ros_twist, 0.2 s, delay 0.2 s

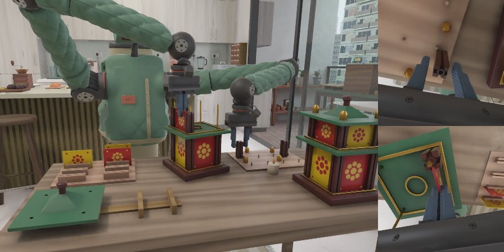R 649 103 965, 0 0 -100, 24 -97 0, 2. L 591 345 824, 0 0 -100, -5 -100 0, 38. Camera 1490 -108 1115, -94 26 -22, 27 96 1

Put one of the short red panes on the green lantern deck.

right_twist: {linear: {x: 0.003, y: 0.004, z: 0.000}, angular: {x: 0.00, y: 0.00, z: 0.00}}
right_gripper: {position: 0.020}
left_twist: {linear: {x: 0.000, y: 0.000, z: 0.002}, angular: {x: 0.00, y: 0.00, z: 0.00}}
left_gripper: {position: 0.000}
